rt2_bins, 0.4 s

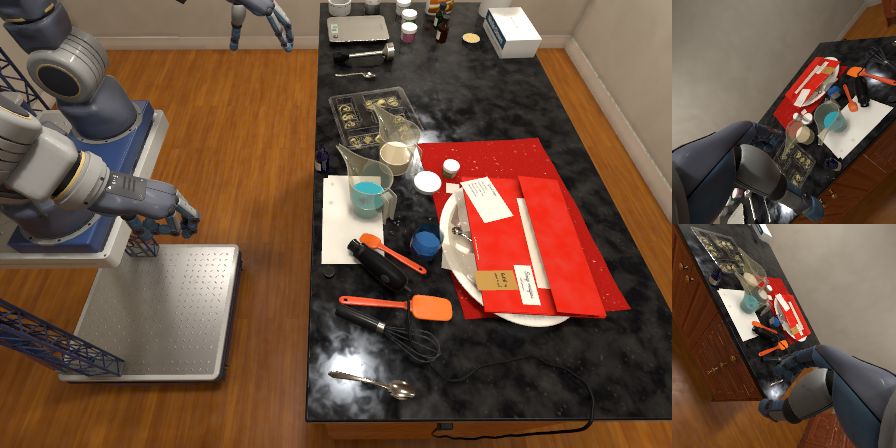R 524 -302 332, -6 -8 -99, 97 23 -7, 35, tips 13 15 105, 20 62 105, 5 65 105, -9 34 55. L 622 75 375, 0 0 -100, -100 0 0, 81, tips 13 10 103, 18 -89 104, 3 -89 105, -11 -90 102. Camera 757 -575 760, 0 55 -84, 100 -1 0

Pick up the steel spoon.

0 163 112 101 116 135 159 189 128 132 127 128 125 127 128 125 127 128 128 128 128 128 128 128 128 128 0 128 128 128 128 128 128 128 128 128 128 128 128
